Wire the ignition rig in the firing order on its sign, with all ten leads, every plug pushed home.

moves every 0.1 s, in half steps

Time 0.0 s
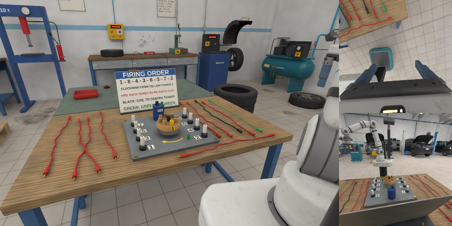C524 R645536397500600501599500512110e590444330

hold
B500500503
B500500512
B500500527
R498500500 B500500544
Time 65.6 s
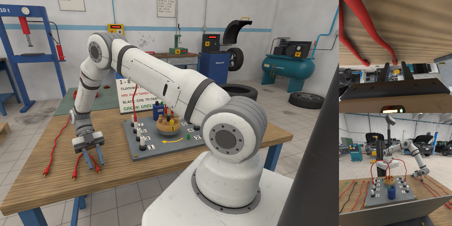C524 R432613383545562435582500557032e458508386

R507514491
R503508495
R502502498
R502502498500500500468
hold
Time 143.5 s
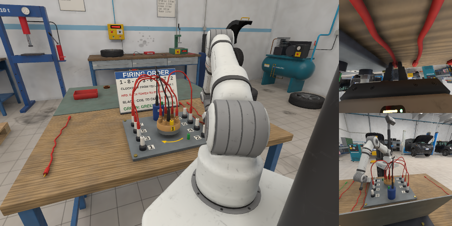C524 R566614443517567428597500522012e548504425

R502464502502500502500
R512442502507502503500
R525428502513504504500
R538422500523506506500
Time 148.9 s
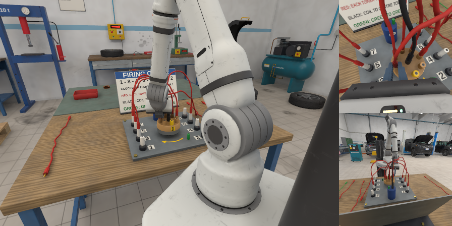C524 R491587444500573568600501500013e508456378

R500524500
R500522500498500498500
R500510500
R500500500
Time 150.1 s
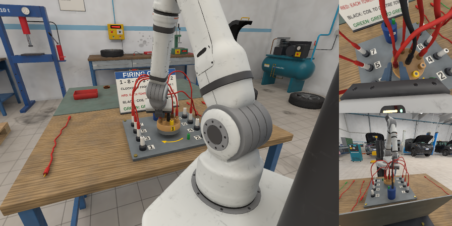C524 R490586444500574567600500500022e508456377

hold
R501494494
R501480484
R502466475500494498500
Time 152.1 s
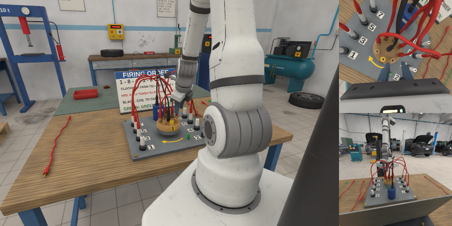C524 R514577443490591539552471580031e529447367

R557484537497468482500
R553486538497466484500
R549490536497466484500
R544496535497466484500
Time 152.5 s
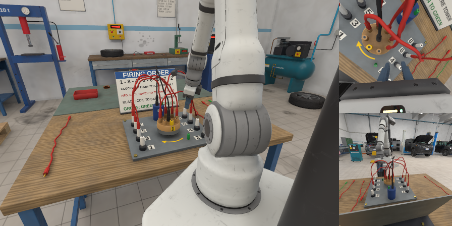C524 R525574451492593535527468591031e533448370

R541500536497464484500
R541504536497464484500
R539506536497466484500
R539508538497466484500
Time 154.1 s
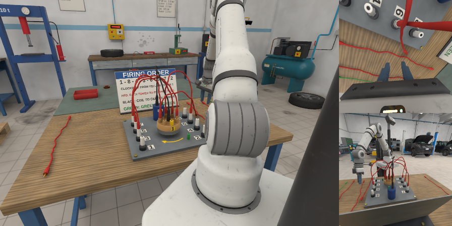C524 R554586491501597523425485564031e545471404

R482534540501468484500
R473538535501468482500
R465542534501466482500
R465542530502470486500
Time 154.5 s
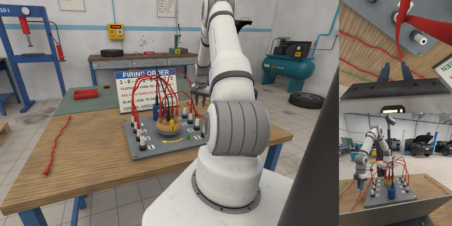C524 R548595499508597525410496544031e540479411

R469538523502478489500
R480530516503486491500
R489520508501492496500
R496510503
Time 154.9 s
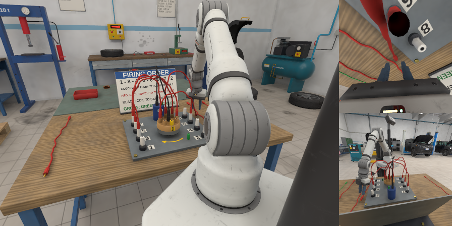C524 R544600502510596526406500535031e537484415

R500504500
hold
hold
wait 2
R502508502500492500500
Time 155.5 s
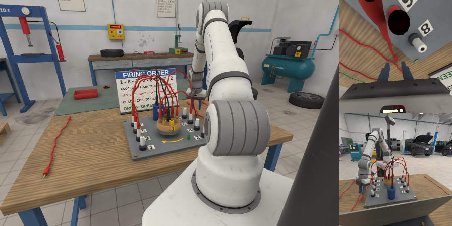C524 R544601502510596526406500535031e537484416

R503518506498484500500
R503530508496480501500
R504534510496482501500
R504538510498490502500
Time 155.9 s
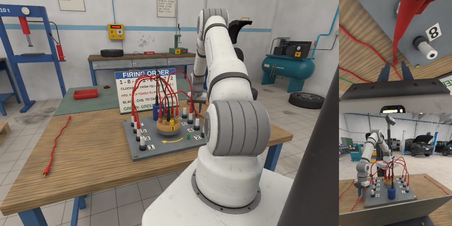C524 R545607504506597525402501522031e538489418

R504538510500496502500
R501530506
R501520504
R500508502
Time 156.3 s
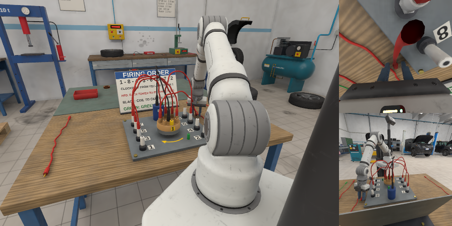C524 R545613505505597525402500521031e539494421

R500502500
R500500500500500500468
hold
hold
hold
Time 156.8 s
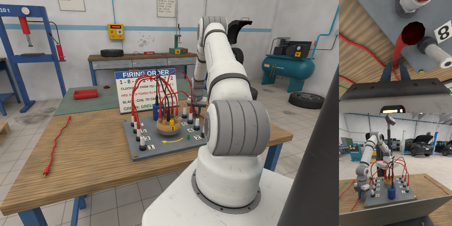C524 R545613505505597525402500521017e539494421

hold
hold
hold
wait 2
R500480500
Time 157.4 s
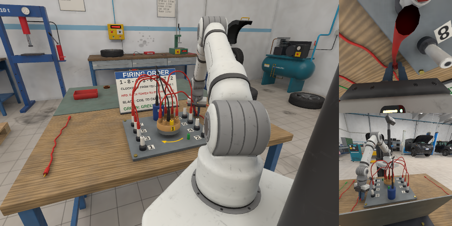C524 R545613505505597525402500521013e539494421

R502462498500502500500
R504448487495508505500
R510448476489514508500
R513456467484520513500
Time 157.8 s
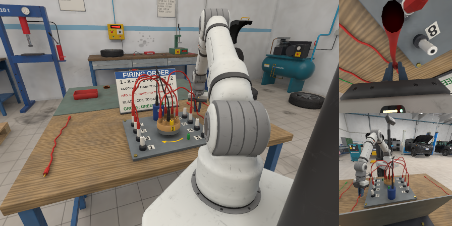C524 R546604503504598522404498526013e540488418

R511470460481524517500
R507478456479524520500
R501480457479524520500
R497480456479526518500
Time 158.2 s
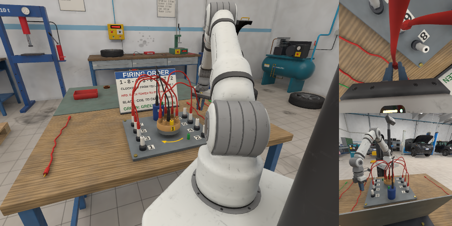C524 R548598494493599508411490544013e544484415

R494480454479526518500
R492480453479526518500
R494478452479526518500
R494478454478526516500
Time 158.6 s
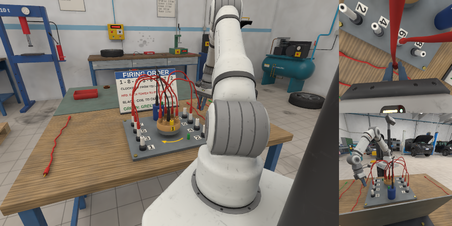C524 R546594484480598495423487562013e547481413

R493480457479526518500
R491480457479524518500
R489478457479524520500
R486478456479524520500
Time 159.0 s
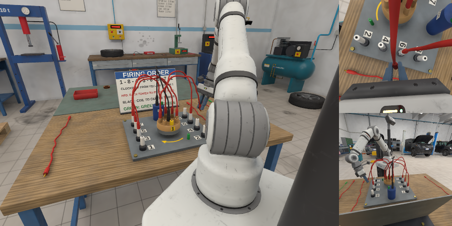C524 R544589475466593486437489577013e550479410

R486480454479526520500
R486478454479524518500
R488476453479524518500
R486478454479524520500
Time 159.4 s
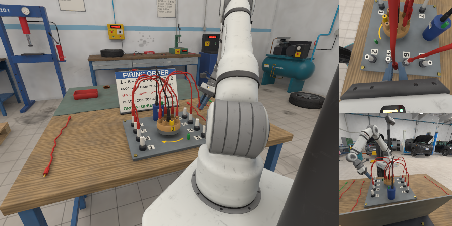C524 R541585465450584480454494588013e554476407

R486486456481522519500
R486506466486516515500
R486524476491510510500
R490526488495504505500
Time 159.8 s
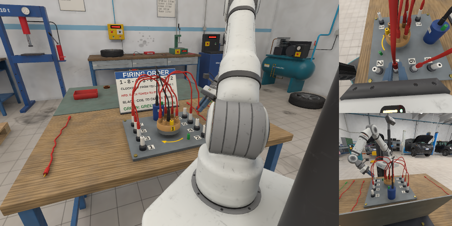C524 R538586457439576478466499594013e556476406

R495518497
hold
hold
hold
hold
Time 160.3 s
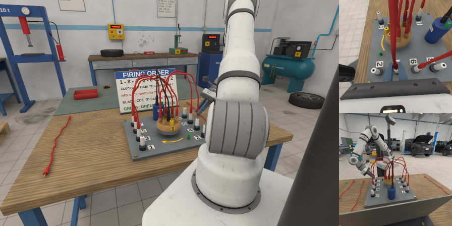C524 R538588457438575478466500594013e556477407

R500500500
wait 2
R500508500
R498516500
R498522500
R500522500
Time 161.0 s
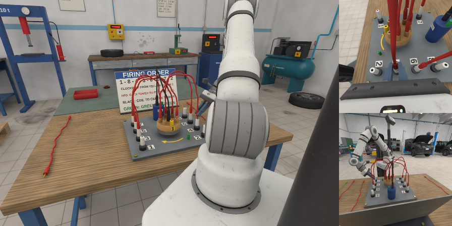C524 R537591457438575478466500594013e557479409

R500514500
R500506500
hold
hold
R500510500
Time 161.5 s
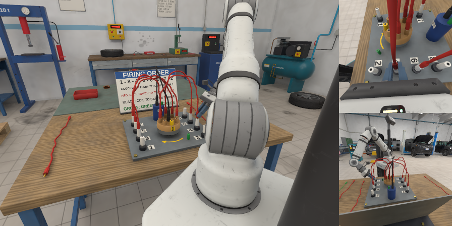C524 R538592457438575478466500594013e557480410

R500518500
R500524500501500496500
R498530500503500491500
R500524500500500498500
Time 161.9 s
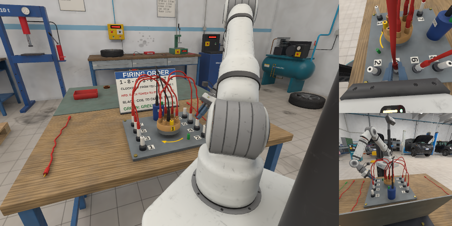C524 R538594457438576478466499594013e557481410

R500524500499500504500
R500524500500500500500
hold
R498512500503500491500
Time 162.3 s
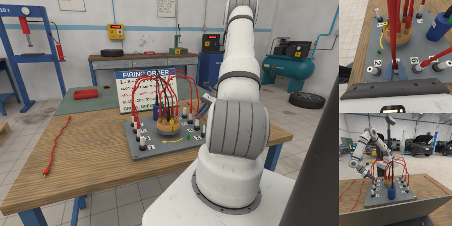C524 R538594457436573478466499594013e558483411

R498500500
R498498500
hold
hold
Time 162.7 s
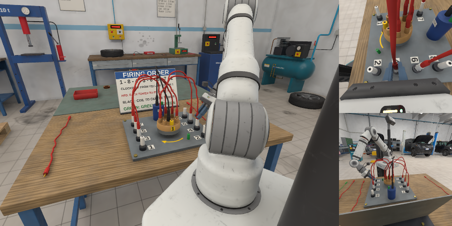C524 R538594457438575478466499594013e557481410

R500498500500500500510
R500498500500500500509
hold
hold
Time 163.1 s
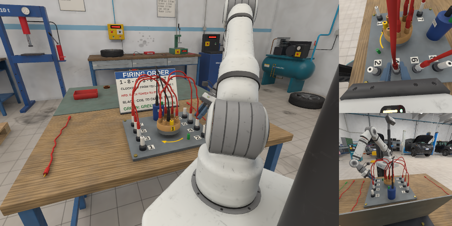C524 R538594457438575478466499594022e557481410

R506492501
R515478506
R532470507497504494500
R547470504492508487500
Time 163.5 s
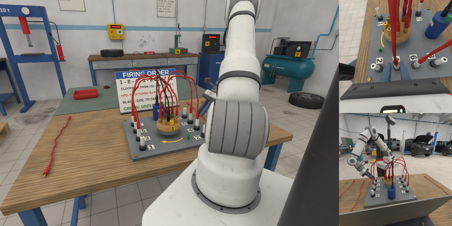C524 R542589458440577478468502595022e558479408

R557482500489512482500
R558498494488516476500
R553510491487518472500
R549516490485518472500
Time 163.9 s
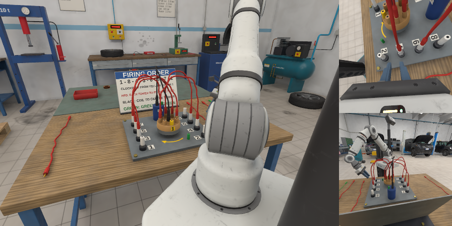C524 R554589457452584477481516597022e560477406

R545520492485520472510
R543520493487520470500
R537516494487520470500
R530514497487520472500
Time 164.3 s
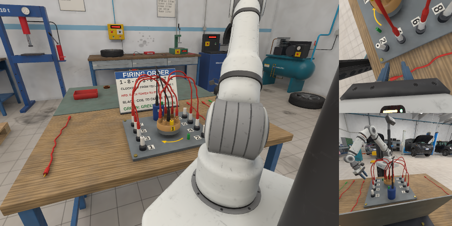C524 R563593455466591474501528596032e561477406

R523514502487518472500
R517510503485518472500
R511508504485520470500
R509506505485520470500
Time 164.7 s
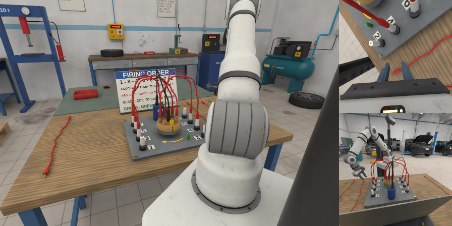C524 R566595456482593468521536591032e558479408

R507506505485520472500
R511508502485520472500
R514508500487520472500
R514508498487520472500
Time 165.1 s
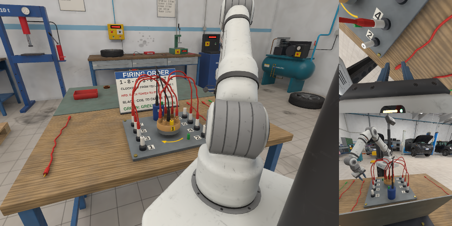C524 R569597456495592460542538582032e555482411

R516508497487520472500
R518508497489520471500
R517510495489518469500
R515512493489518469500
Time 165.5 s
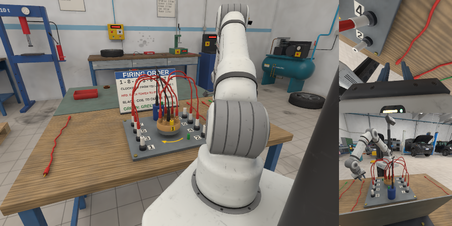C524 R572599455508587452561534572032e553486415

R513512494489520469500
R513510492491520471500
R513508492489520471500
R511508494489520469500
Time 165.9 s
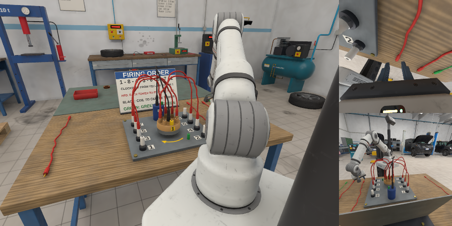C524 R575601454518580443577524559032e552491419

R510504496489520469500
R508500497487518472500
R508496497487518472500
R508496497489520471500
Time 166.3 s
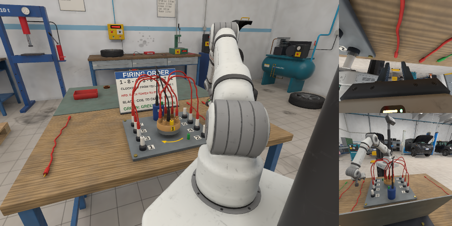C524 R577601453526570433589511545032e550499423

R507498495489518473500
R505502493490514479500
R505508491494508487500
R505508491497504492500
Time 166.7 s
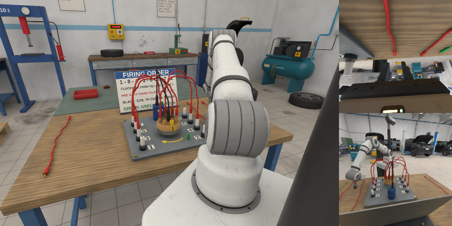C524 R578602452528562427593501537032e550504425

R503506493
R502504498
hold
hold
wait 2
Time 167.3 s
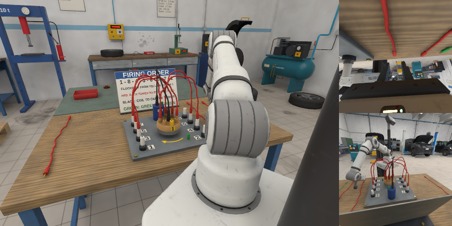C524 R578603451529562427593500536032e550505425

R504524485500504500500
R509546470500506500500
R510550466
R508538474
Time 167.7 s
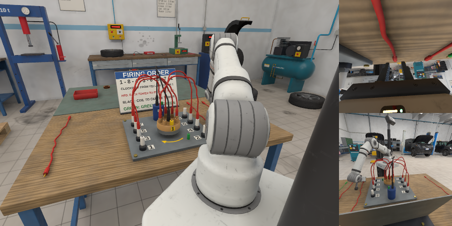C524 R580610446527561426594500534032e552507426

R505524483
R504516489
R503508493
hold
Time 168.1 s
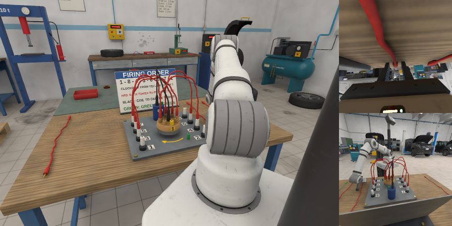C524 R580614444527562426594500534032e553509426

hold
R502500500500502500468
hold
R500500500
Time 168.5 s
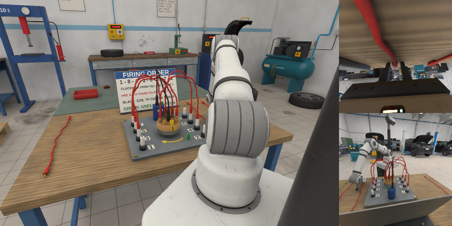C524 R581614444526562426594500533022e553509426

hold
hold
hold
hold
hold
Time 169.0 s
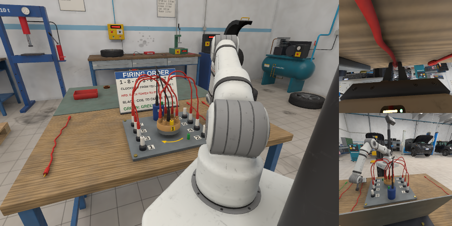C524 R581614444526562426594500533012e553509426

R500482500
R502462500502498502500
R504438501507496507500
R509426503514496512500
